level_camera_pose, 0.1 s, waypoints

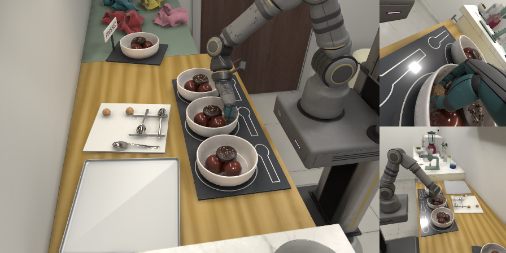R 120 664 842, 0 100 0, 16 0 -99, 10, tips 13 24 104, 12 57 105, 5 37 56. Base. Camera 697, 0 64 77, 100 0 0
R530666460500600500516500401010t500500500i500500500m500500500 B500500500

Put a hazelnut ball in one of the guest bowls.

R530666460500600500516500401009 B500499500
